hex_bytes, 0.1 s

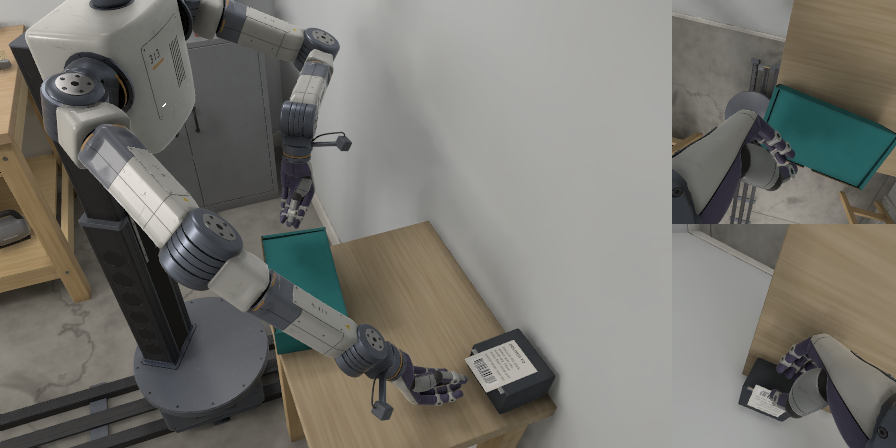R 224 916 503, 99 9 8, -9 100 -1, 25, tips 15 27 124, 21 66 125, 4 67 125, -12 67 122, -28 70 109. L -95 816 842, -26 59 -77, -19 -81 -56, 5, tips 15 -31 125, 21 -50 126, 4 -51 125, -12 -51 122, -28 -85 109. Base. Camera 989, 0 70 71, 100 0 0

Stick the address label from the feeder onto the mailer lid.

7ED7FA843800800800BF0800800800800800800800800800800800800800800800800800800800800800FFF7FE7E1803800800800800800800800800800800800800800800800
